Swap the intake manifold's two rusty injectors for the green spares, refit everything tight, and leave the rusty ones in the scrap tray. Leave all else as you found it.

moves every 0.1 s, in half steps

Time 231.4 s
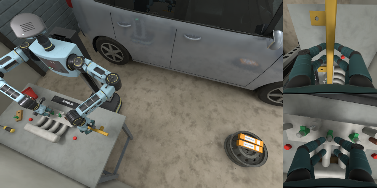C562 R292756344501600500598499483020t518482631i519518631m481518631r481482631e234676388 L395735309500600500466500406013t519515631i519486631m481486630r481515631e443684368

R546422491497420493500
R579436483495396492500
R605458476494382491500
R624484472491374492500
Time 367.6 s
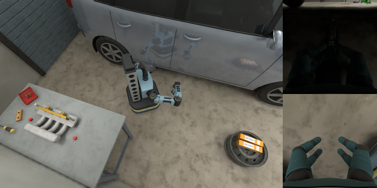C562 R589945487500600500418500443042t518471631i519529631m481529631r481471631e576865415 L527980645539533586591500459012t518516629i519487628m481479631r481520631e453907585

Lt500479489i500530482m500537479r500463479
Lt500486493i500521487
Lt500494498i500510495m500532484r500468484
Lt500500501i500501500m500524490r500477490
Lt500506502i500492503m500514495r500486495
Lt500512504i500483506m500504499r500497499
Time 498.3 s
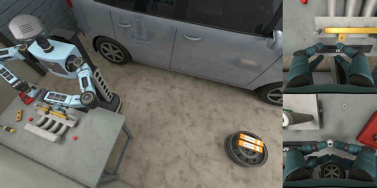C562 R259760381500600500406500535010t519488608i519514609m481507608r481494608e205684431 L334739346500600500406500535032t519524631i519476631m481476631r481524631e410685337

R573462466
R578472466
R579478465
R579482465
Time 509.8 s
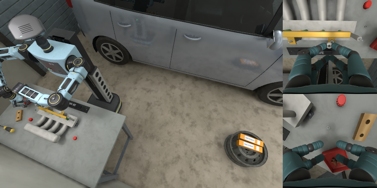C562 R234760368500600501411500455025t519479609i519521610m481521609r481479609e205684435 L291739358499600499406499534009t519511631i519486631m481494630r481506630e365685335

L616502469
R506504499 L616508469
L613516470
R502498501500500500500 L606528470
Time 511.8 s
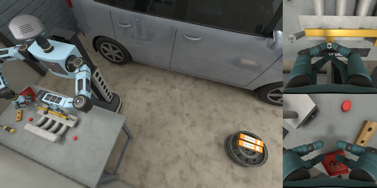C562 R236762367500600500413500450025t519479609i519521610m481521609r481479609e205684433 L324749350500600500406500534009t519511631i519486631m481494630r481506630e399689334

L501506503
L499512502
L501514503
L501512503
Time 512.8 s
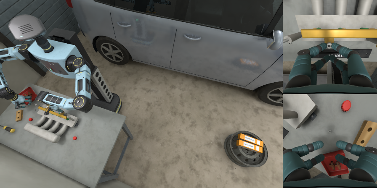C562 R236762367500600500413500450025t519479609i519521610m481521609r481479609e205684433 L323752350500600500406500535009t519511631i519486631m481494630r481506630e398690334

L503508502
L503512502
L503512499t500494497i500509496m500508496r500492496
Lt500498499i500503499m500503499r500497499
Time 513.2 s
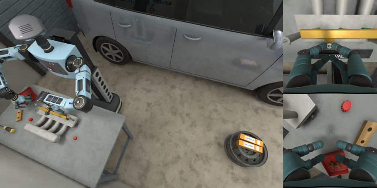C562 R236762367500600500413500450025t519479609i519521610m481521609r481479609e205684433 L323753350500600500406500535009t519511631i519486631m481494630r481506630e398691334

Lt500501500i500499500m500499500r500501500
Lt500503500i500497500m500497500r500503500
L503500502t500505500i500495500m500495500r500505500
Lt500510500i500490500m500488500r500512500
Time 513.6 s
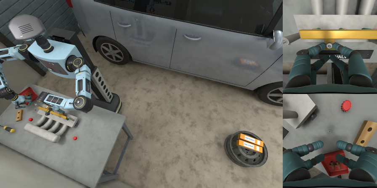C562 R236762367500600500413500450025t519479609i519521610m481521609r481479609e205684433 L324754350500600500406500535015t519514631i519483631m481491630r481508630e398691334

Lt500507500i500494500r500512500
Li500499500m500491500
Lr500505500
hold
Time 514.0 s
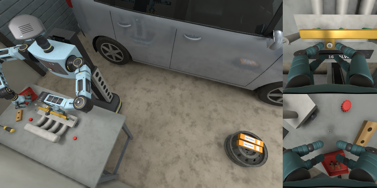C562 R236762367500600500413500450025t519479609i519521610m481521609r481479609e205684433 L324754350500600500406500535026t519521631i519478631m481480631r481520631e398691334

hold
L506478501500496500500
L517456499500488500500
L548436492500476500500
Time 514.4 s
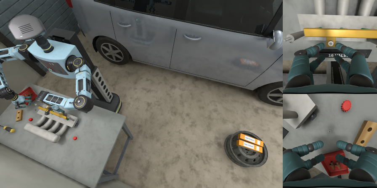C562 R236762367500600500413500450025t519479609i519521610m481521609r481479609e205684433 L325750349500600500405500531026t519521631i519479631m481479631r481521631e399690334

L586434488500464500500
L626452480500454500500
L654476476501448498500
L666504472501444498500
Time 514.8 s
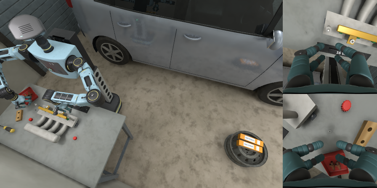C562 R236762367500600500413500450025t519479609i519521610m481521609r481479609e205684433 L345743346499600500400499506026t519521631i519479631m481479631r481521631e419686341

L665530474501442498500
L646562478499444497500
L618590485499450497500
L579596491499462497500
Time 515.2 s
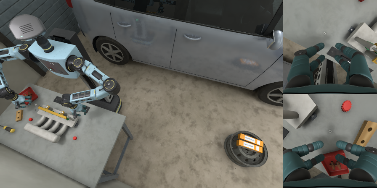C562 R236762367500600500413500450025t519479609i519521610m481521609r481479609e205684433 L368753343499600500403499475026t519521631i519479631m481479631r481521631e441686361

L546582494499474497500
L523552498499486497500
hold
L503508502
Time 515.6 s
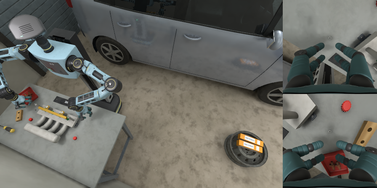C562 R236762367500600500413500450025t519479609i519521610m481521609r481479609e205684433 L372762342500600500406500467026t519521631i519479631m481479631r481521631e443687364

L502502504
hold
hold
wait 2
L497500501
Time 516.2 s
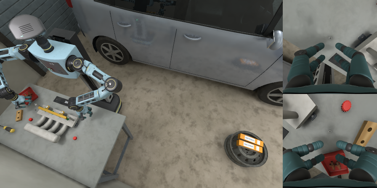C562 R236762367500600500413500450025t519479609i519521610m481521609r481479609e205684433 L372762342501600500406500467026t519521631i519479631m481479631r481521631e443688364

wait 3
L501498503
hold
hold
Lt500502501i500498501m500498501r500502501
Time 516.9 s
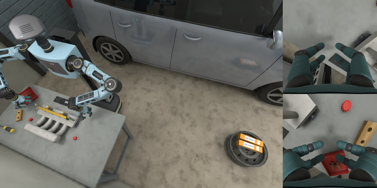C562 R236762367500600500413500450025t519479609i519521610m481521609r481479609e205684433 L372762342501600500406500467026t519521631i519479631m481479631r481521631e443688364

Lt500513504i500487504m500487504r500513504
Lt500529504i500471504m500471504r500529504
Lt500538500i500461500m500461500r500539500
Lt500531497i500466497m500466497r500534497
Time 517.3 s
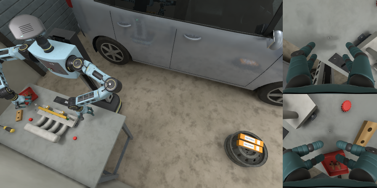C562 R236762367500600500413500450025t519479609i519521610m481521609r481479609e205684433 L372762342501600500406500467090t519554634i519449635m481449635r481551635e443688364

Lt500518496i500479496
hold
hold
hold
Rt500501499i500498499m500498499r500502499 Lt500488500i500511500m500511500r500489500
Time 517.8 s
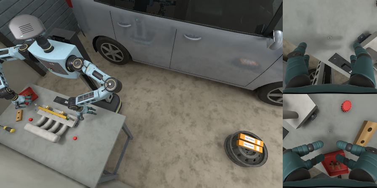C562 R236762367500600500413500450025t519479609i519521609m481521609r481479609e205684433 L372762342501600500406500467112t519566631i519435631m481435631r481565631e443688364

Rt500503498i500496497m500496498r500504498 L501502503
R501502503t500501500i500498499m500499500r500501500 Lt500489499i500510499m500511499r500489499
Rt500502500i500497499m500497499r500503499 Lt500490499i500509499m500510499r500491499
Rt500500501i500500501m500499500r500501500 Lt500489497i500510499m500510499r500490499
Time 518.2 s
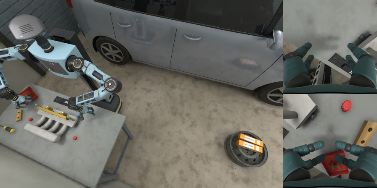C562 R236763367500600500413500450020t519482609i519518608m481518608r481482608e205684433 L372762342501600500406500467085t519549631i519448631m481449631r481551631e443688364

Rt500502499i500497499m500497499r500503499 Lt500488491i500511496m500512495r500489495
R500498500t500500501i500501501m500501501r500499501 Lt500484484i500512489m500512488r500488488
Lt500485484i500517483m500517483r500482483
Lt500488488i500515484m500514485r500485485
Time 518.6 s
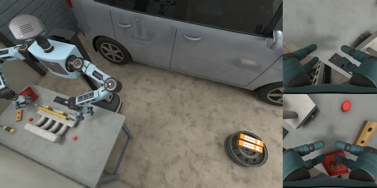C562 R236762367500600500413500450020t519482609i519518609m481518608r481482608e205684433 L372762342501600500406500467048t519530614i519466619m481466619r481534619e443688364

Lt500491493i500512488m500511489r500489489
Lt500492496i500509492m500509492r500492492
Lt500493498i500508496m500508496r500492496
Lt500495499i500508498m500508498r500492498
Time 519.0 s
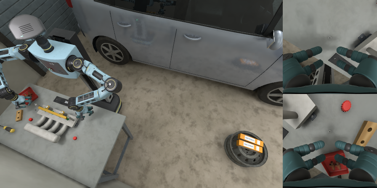C562 R236762367500600500413500450020t519482610i519518609m481518609r481482609e205684432 L372762342501600500406500467027t519520609i519477610m481477610r481523610e443688364

Lt500496499i500502498m500502498r500498498
Lt500499500i500503499m500503499r500497499
Lt500498499i500503498m500503498r500497498
R501500503 Lt500500501i500500501m500500501r500500501
R501502503 L500502500i500501501m500501501r500499501
R501504503 L500504500
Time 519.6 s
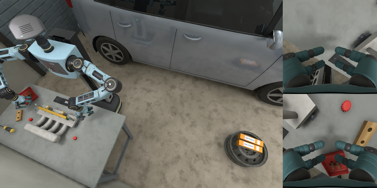C562 R236763367500600500413500450020t519482610i519518609m481518609r481482609e205684433 L372762342501600500406500467021t519518609i519481609m481481609r481519609e443688364

R501506503 L501506503t500501500i500501500r500499500
R502508501 L501508503
R502508501 L501508503
R502510501 L500510500
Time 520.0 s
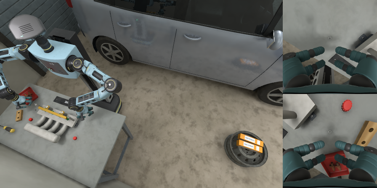C562 R236764367500600500413500450020t519482610i519518609m481518609r481482609e205684432 L372764342501600500406501467021t519519609i519481609m481482609r481519609e442688364

R501512503 L500510500
R501512503 L501512503
R501514503 L501514503
R501514503 L501516503
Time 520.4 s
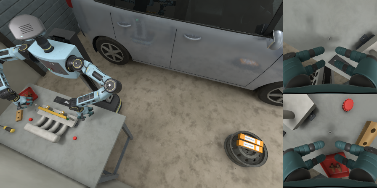C562 R236766367500600500413500450020t519482610i519518609m481518609r481482609e205685432 L372766342501600500406500467021t519519609i519481609m481482609r481519609e442689363

R499516502 L501516503
R500518500 L501518503
R500518500 L501518503
R502518501 L501520503
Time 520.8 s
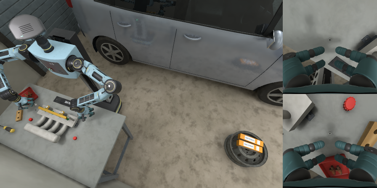C562 R236769367500600500413500450020t519482610i519518609m481518609r481482609e205686431 L372769342501600500406500466021t519519609i519481609m481482609r481519609e441690362

R501518503 L502518501
R501520503 L501518503
R501518503 L499518502499498502500
R501518503 L499518502
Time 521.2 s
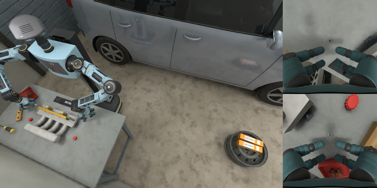C562 R236773367500600500413500450020t519482610i519518609m481518609r481482609e206687430 L372772342500600500406500466021t519519609i519481609m481482609r481519609e441691362

R501516503 L502518501e495496492
R502516501 L502516501500500500500e495498492
R502514501 L502514501
R499512502 L501512503
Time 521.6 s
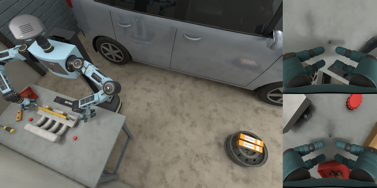C562 R236775367500600500413500450020t519482610i519518609m481518609r481482609e206688429 L372775342500600500406500466021t519519609i519481609m481482609r481519609e440691361

R499512502 L501510503
R501510503 L499510502
R502508501 L499508502
R502508501 L501508503
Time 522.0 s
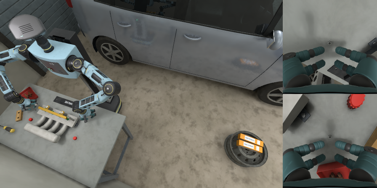C562 R236777367500600500413500450020t519482610i519518609m481518609r481482609e206688428 L372777342500600500406500466021t519519609i519481609m481482609r481519609e440692360

L501506503
R501504503 L501506503
R501504503
L502502501
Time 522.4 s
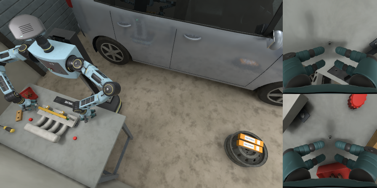C562 R236778367500600500413500450020t519482610i519518609m481518609r481482609e206689428 L372778342500600500406500466021t519519609i519481609m481482609r481519609e439692360

hold
hold
hold
R500508500498496499500 L501510503500504500500
R500520500498494499500 L501520503500506500500
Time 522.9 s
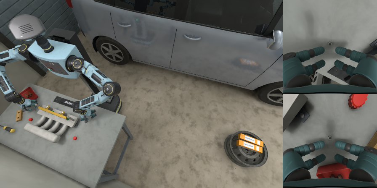C562 R236779367500600500414500449020t519482610i519518609m481518609r481482609e206689428 L372779342500600500406500466021t519519609i519481609m481482609r481519609e439692360

R498530499500492500500 L502532504502508501500
R498534499500492500500 L503534502500508500500
R499530502 L503530502500506500500
R501522503t500505499i500495500m500495500r500505500 L502520501t500495500i500505500m500505500r500495500
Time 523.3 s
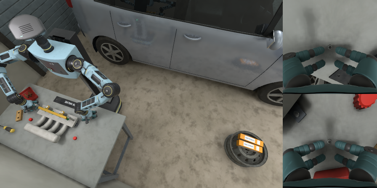C562 R236784366500600500416500446020t519482610i519518609m481518609r481482609e207691426 L372784343500600500404500471021t519519609i519481609m481482609r481519609e438694359

L499510502
Rt500505499i500495500 Lt500495500i500505500m500505500r500495500
Rt500505500i500495500m500495500r500505500 Lt500495500i500505500m500505500r500495500
Rt500505500i500495500m500495500r500505500 L502500501t500495500i500505500m500505500r500495500
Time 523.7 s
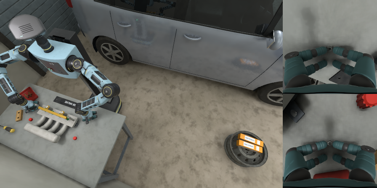C562 R236786366500600500416500445009t519488609i519513609m481513609r481487609e207691426 L372786343500600500404500471010t519513609i519487609m481487609r481513609e438694359

Rt500505500i500495500m500495500r500505500 Lt500495500i500505500m500505500r500495500
Rt500505500i500495500m500495500r500505500 Lt500495500i500505500m500505500r500495500
Rt500499500i500501500m500495500r500505500 Lt500500499i500499500m500505500r500495500
Rm500495500r500505500 Lt500499499i500501499m500501499r500500499
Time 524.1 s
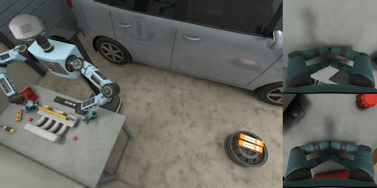C562 R236785366500600500416500445001t519492609i519509609m481507609r481493609e207691426 L372785343500600500404500471002t519509609i519490610m481493609r481507609e438694359

Rt500502499i500498499m500499499r500501499 Lt500498499i500503498m500502498r500498498
Rt500504498i500495498m500497497r500503497 Lt500497499i500505497m500503497r500498497
Lr500497498
Rt500503499
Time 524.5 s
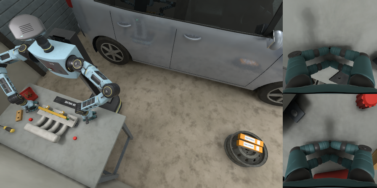C562 R236785366500600500416500445001t519492608i519509608m481506608r481494608e207691426 L372785343500600500404500471001t519508609i519491608m481494608r481507608e438694359

R499498502m500498498r500502498 L501498503
R499492502 L501494503
R500488500 L501488503
R502486501 L499486502
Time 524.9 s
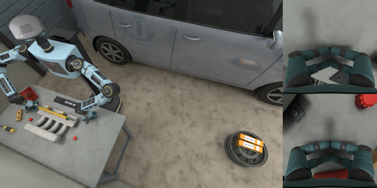C562 R235785366500600500416500445000t519493609i519509609m481506608r481494608e207691426 L372785343500600500404500471000t519508609i519491608m481494608r481507608e438694359

hold
L500494500
hold
hold
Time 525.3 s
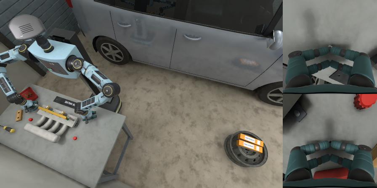C562 R236784366500600500416500445000t519493609i519509609m481506608r481494608e207691426 L372783342500600500404500471000t519508609i519492608m481494608r481507608e438694359

hold
hold
L501490503500498500500t500498499i500502499m500501499r500499499
Ri500495496 L501480503500494500500t500500499i500499500m500499500r500499500
L499472502500492500500t500502500i500498500m500498500r500502500
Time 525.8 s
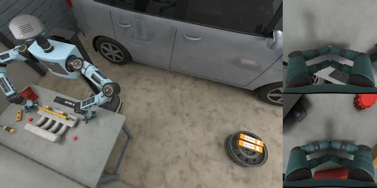C562 R236784366500600500416500445000t519493609i519509609m481506608r481494608e207691426 L372782342500600500405500469001t519508609i519491608m481493608r481507608e439693360

L501472503500492500500t500505500i500496500m500496500r500505500
L500480504t500510500i500491500m500490500r500510500
Lm500490500r500509500
Lr500507501
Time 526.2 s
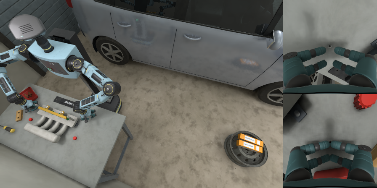C562 R236784366500600500416500445000t519493609i519509609m481506608r481494608e207691426 L372779343500600500406500467018t519517609i519483609m481484608r481516608e440692360

hold
Lm500498501
hold
L501504503
L499514506500502500500
L499526509500504500500i500500501
